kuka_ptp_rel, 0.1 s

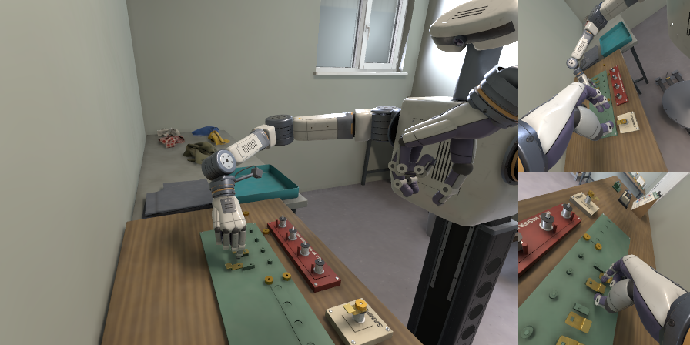R joints 83 36 -92 75 118 -61 -61, 598 -119 35, 1 0 -100, 0 100 0, 16, tips 15 25 124, 15 69 125, 6 43 74, -10 40 66, -22 39 60. L joints 71 52 -28 122 111 -99 -4, 380 180 293, 0 0 -100, -23 97 0, 25, tips 15 -27 124, 24 -67 125, 6 -67 125, -10 -40 66, -21 -39 59. Torso joints 659. Base. Camera 740 439 457, -32 -88 -35, -94 34 0

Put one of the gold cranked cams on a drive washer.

R: PTP_REL {A1 -0.12, A2 -0.07, A3 0.00, A4 -0.11, A5 -0.03, A6 0.05, A7 -0.08}
R: GRIP(12.2)
R: SET_thumb({thumb_x 0.2, thumb_y 4.1, thumb_z -0.1})
R: SET_index({index_x 0.3, index_y -4.3, index_z 0.0})
L: GRIP(25.2)
